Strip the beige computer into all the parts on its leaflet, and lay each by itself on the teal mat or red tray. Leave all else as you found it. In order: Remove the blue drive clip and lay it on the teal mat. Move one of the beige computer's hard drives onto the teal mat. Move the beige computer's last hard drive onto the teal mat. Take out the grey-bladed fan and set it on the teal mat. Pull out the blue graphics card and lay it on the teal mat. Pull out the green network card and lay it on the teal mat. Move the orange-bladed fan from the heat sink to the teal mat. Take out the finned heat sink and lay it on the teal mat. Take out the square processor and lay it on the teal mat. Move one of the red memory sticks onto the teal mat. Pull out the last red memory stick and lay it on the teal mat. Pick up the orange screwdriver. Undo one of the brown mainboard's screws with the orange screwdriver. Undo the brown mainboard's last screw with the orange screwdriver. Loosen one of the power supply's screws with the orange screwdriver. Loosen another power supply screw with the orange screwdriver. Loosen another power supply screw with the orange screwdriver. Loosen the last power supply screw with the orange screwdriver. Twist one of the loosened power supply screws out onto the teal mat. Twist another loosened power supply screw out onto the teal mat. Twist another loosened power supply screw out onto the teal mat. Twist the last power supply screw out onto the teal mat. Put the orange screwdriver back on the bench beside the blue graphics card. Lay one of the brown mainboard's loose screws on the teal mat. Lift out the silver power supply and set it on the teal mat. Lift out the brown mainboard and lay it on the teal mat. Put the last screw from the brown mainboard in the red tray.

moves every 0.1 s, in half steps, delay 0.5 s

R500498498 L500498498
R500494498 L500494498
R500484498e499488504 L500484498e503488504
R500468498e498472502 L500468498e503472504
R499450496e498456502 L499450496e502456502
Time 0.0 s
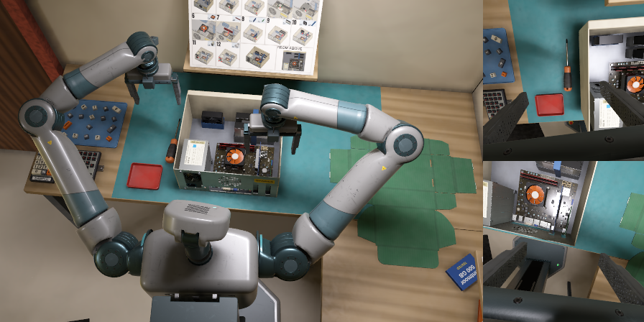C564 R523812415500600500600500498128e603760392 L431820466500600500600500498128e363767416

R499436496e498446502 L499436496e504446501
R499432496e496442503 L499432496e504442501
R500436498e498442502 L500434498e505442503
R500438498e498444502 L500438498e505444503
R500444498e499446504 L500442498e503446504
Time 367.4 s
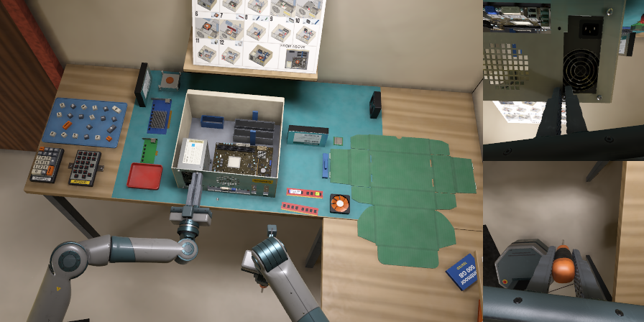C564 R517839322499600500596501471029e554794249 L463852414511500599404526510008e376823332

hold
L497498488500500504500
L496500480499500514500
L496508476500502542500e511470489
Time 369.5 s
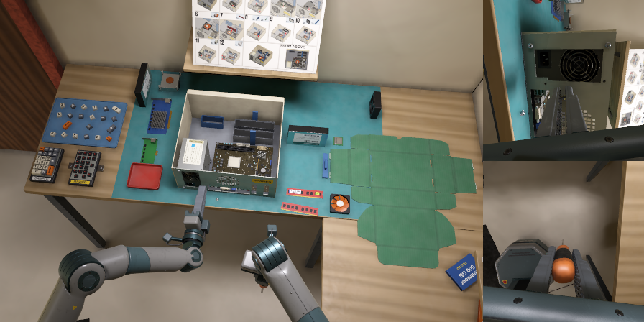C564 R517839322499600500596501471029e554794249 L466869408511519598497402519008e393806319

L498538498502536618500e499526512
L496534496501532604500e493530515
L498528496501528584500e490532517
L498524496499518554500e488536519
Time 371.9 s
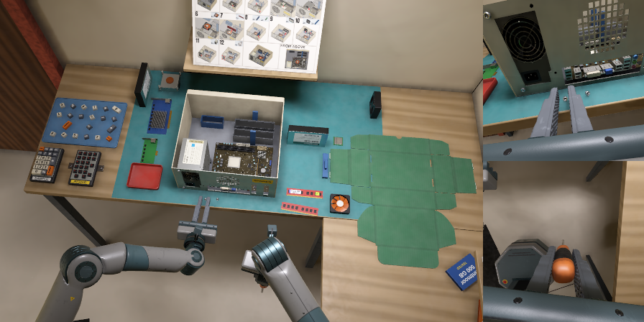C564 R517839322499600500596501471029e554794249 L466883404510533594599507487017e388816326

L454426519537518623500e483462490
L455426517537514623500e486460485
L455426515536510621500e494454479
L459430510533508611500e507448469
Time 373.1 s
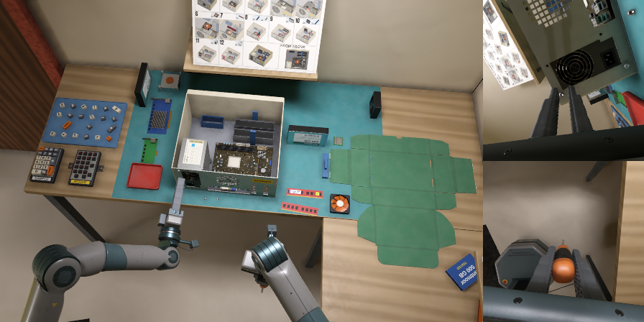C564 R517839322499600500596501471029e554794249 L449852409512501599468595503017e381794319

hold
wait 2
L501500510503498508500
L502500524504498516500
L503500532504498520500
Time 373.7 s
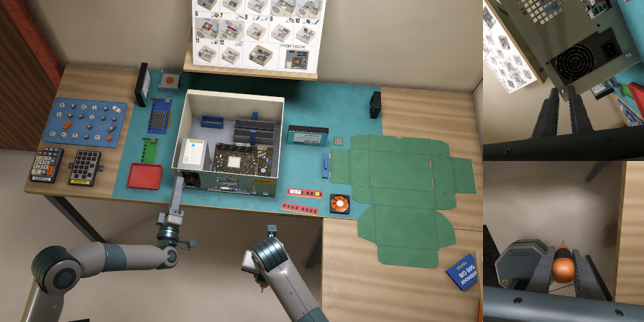C564 R517839322499600500596501471029e554794249 L448851409512500599462593504017e381793318

L501498530502498518500
L500498524501500514500
L500498520
hold
L499498506500500500500
hold
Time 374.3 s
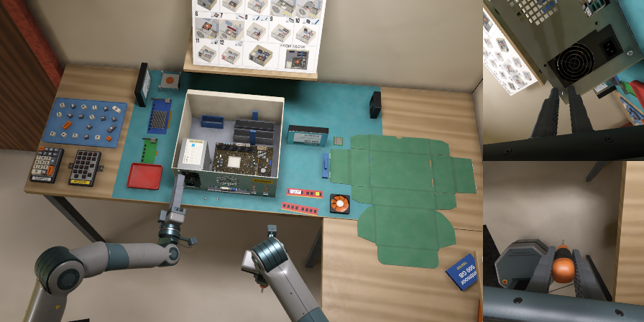C564 R517839322499600500596501471029e554794249 L448851412511499599457590505017e383794318

hold
hold
hold
L498498498500500500483
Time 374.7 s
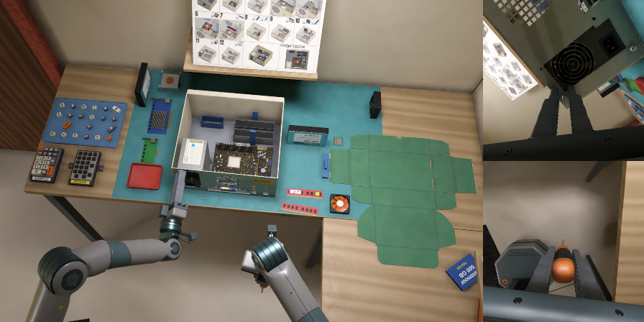C564 R517839322499600500596501471029e554794249 L449851416511500599451587506017e385796318

hold
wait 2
L498496498499500492500
L498494498495500452500
L500490496491500406500
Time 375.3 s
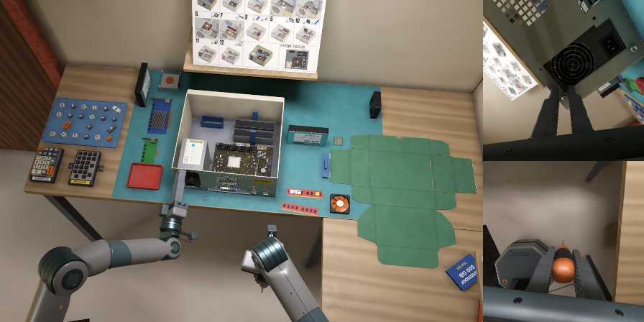C564 R517839322499600500596501471029e554794249 L449851416511500599451587505017e385796318

L498488496487500371500
L498486496485502353500e420574562
L494486497484502347500e420586562
L491488495484500343500e423596558
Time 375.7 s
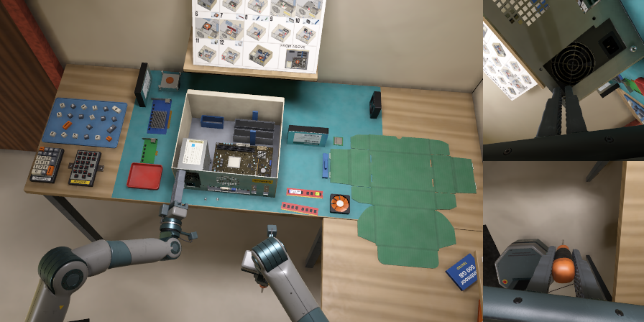C564 R517839322499600500596501471029e554794249 L449851416511500599452588505007e385796318

L489488495484500343500e434590547
L487490495484500343500e455566531
L487492495484502345500e472538517
L487496495482502347500e485516508
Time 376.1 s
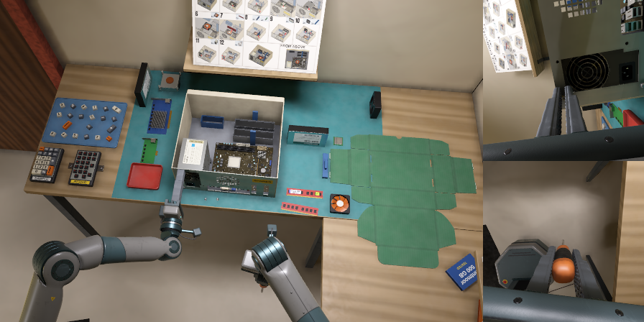C564 R517839322499600500596501471029e554794249 L449850416510500599508600500007e375802325

L487498495483500349500e492500501
L487500495483500351500e496498500
L487502495485500351500e498500500
L489504495485500351500e498500500
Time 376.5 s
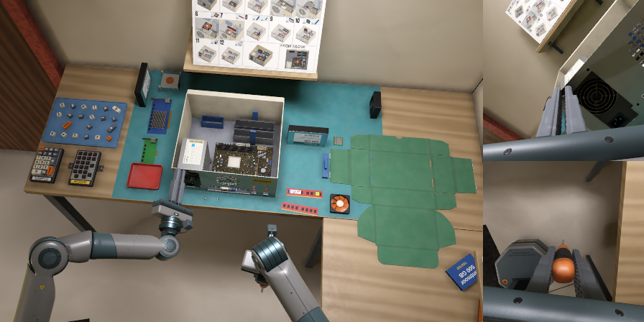C564 R517839322499600500596501471029e555794249 L448849416510499599580559492007e364815333

L489506495485502351500e500500500
L491506495485502351500e502500500
L493508495485502351500e504500500
L495508494483502351500e506500499
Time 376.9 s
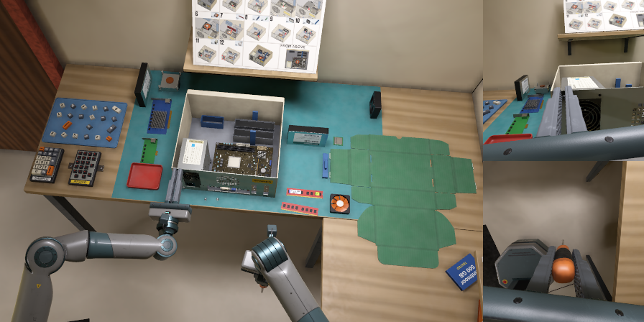C564 R517839322499600500596501471029e555794249 L446848416510500599597480490007e362816334

L499508494483502351500e510502499
L501508494483500351500e510504499
L503508494485500351500e516508500
L505506493485500351500e514508501
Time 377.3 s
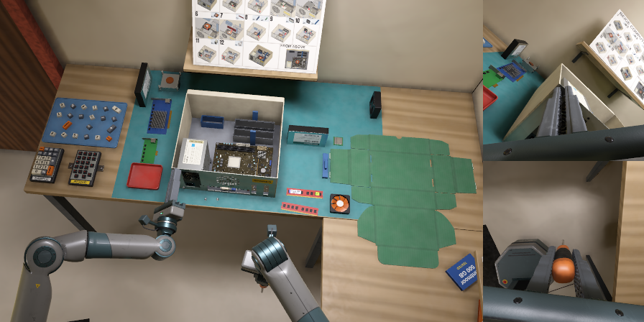C564 R517839322499600500596501471029e555794249 L445849417510499599552415494007e361816334

L507504493485502349500e512506501
L507502493484502347500e512508501
L509500493484502345500e514508501
L509498493484500345500e514510501
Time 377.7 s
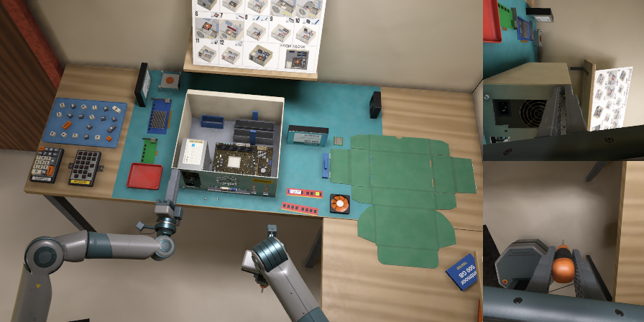C564 R517839322499600500596501471029e554795249 L445851417510500599474403503007e361816333

L507496493486500361500e516508500
L505496493490500404500e510504499
hold
L499496492500500480500
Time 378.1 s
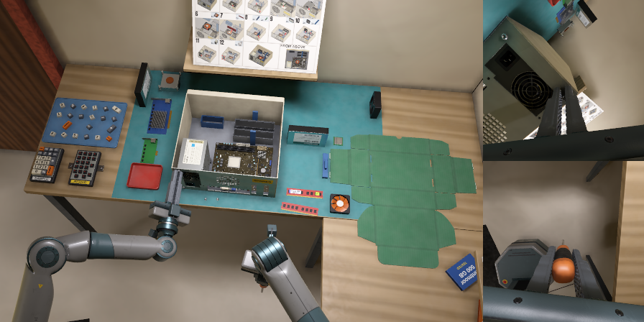C564 R517839322499600500596501471029e554794249 L446852416510500599412454509007e363816333

hold
hold
hold
hold
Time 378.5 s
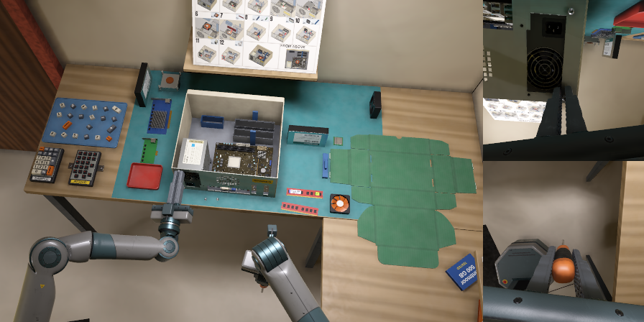C564 R517839322499600500596501471029e555794249 L448853416510500599404527510007e364817334

L498496496500500500500
hold
hold
hold
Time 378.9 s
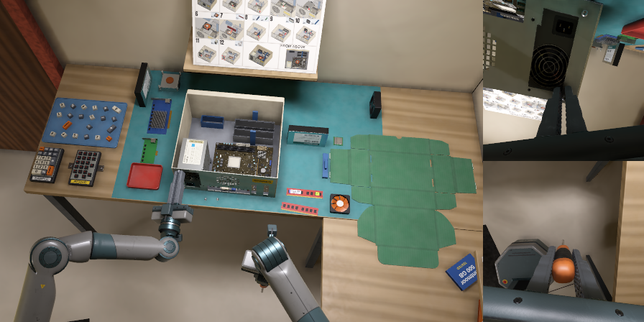C564 R517839322499600500596501471029e554794249 L448852416511500599407536510007e364817333

L498498498500500500500
hold
hold
hold
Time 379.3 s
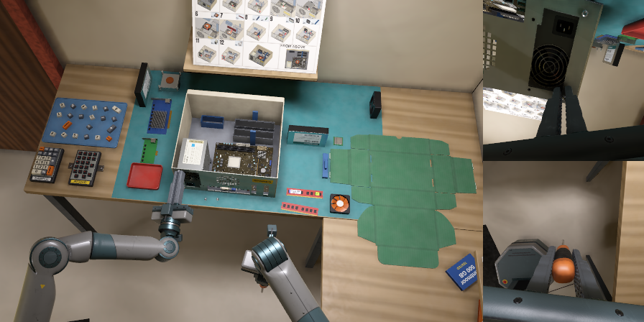C564 R517839322499600500596501471029e554794249 L448852416511500599407536510008e364817333

L498498498500500500510
hold
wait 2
L496496480503500510500
L492494465504500524500
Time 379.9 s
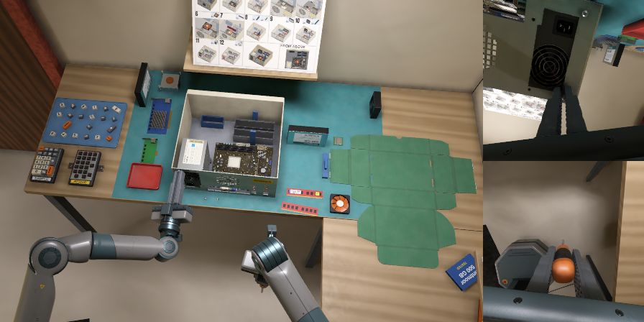C564 R517839322499600500596501471029e554794249 L448852416511500599407536510010e364817333

L494494464508500558500e524452479
L493494475511498591500e543434468
L497496486512498619500e560420456
L495498492513498633500e571420447
L495498494514498639500e576422440
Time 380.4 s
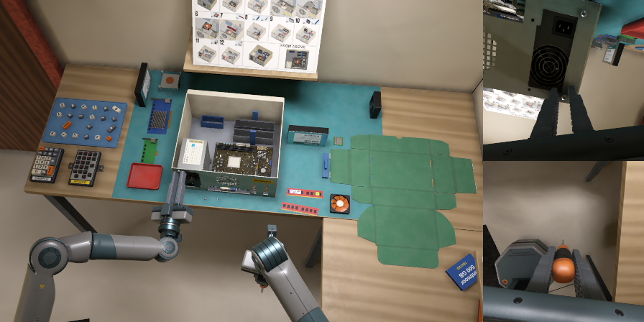C564 R517839322499600500596501471029e554794249 L448852415511500599406534510018e364817333

L493496495514498639500e569438447
L495494494514498637500e548460461
L495496494514498635500e530480479
L496498496514498635500e517492488
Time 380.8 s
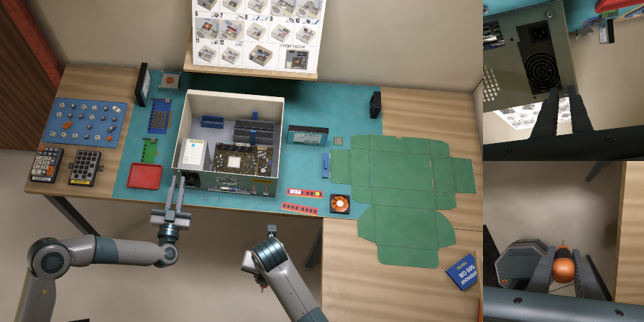C564 R517839322499600500596501471029e554794249 L447852411511499599402485511018e369808329

L498498496514498635500e504502500
L500498496514498637500e510500495
L500496496514500637500e502504502
L500496496514500637500e504502500
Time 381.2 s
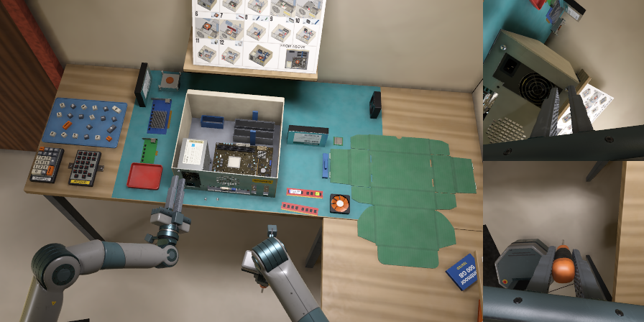C564 R517839322499600500596501471029e554794249 L447852411511499599439421506018e379797321

L500496498514500637500e502502502
L500496498514500637500e506502499
L500494498516500637500e500506504
L500494496516500637500e500506504
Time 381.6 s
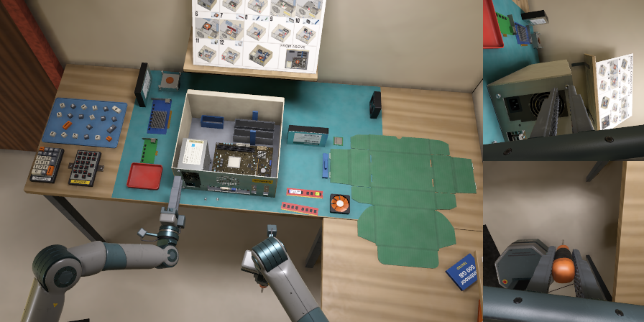C564 R517839322499600500596501471029e554794249 L447852410510500599509400499018e381795319

L498494496516500637500e500504502
L498496496514500635500e504502500
L498496496514498635500e508500497
L499496494514498637500e502504502
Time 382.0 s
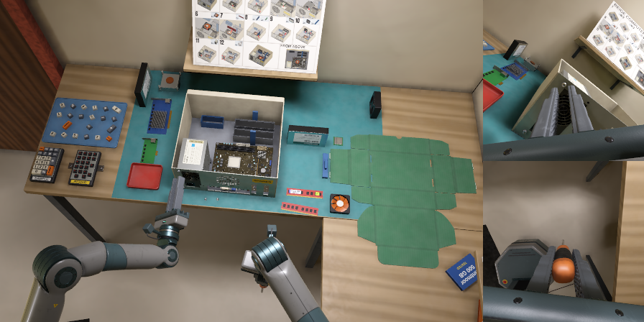C564 R517839322499600500596501471029e554794249 L447852410511500599574433492018e381795319

L499496494516500637500e502506502
L497496494516500637500e500504502
L498496496516500637500e504502500
L497494494516500637500e506500497
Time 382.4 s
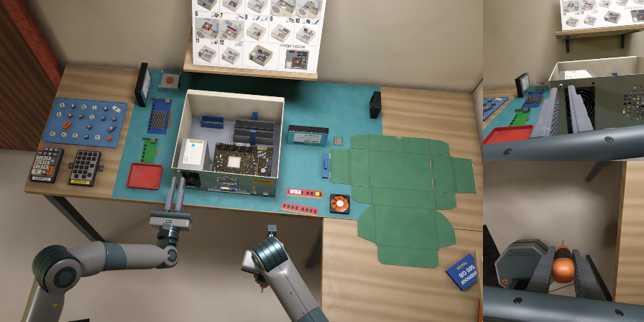C564 R517839322499600500596501471029e554794249 L447851410511500599599502489018e381795319

L499496494514500637500e502504502
L497496494514498635500e498506504
L498496496513498625500e495510509
L498498496513500611500e508502497
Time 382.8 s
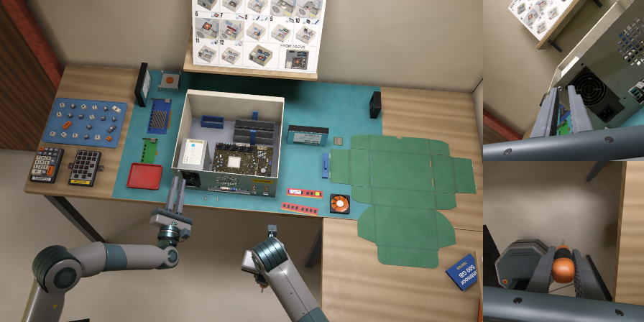C564 R517839322499600500596501471029e554795249 L448851409511500599571570492018e381794319

L498498496510500577500
L498496496507500546500
L498496496
L498498498501500506500
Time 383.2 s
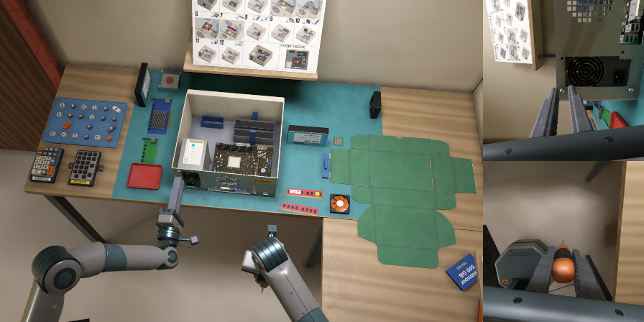C564 R517839322499600500596501471029e554794249 L448851409511500599504600499018e381794318

L498498498
hold
L498498498500500500500
L499498508501500506500
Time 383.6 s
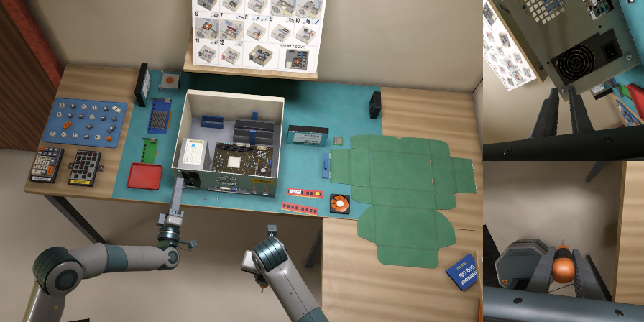C564 R517839322499600500596501471029e554795249 L448851409511499599463593504018e382793317

L500498520501500514500
L501500530502500520500
L501500532502500520500
L502500522502500516500
hold
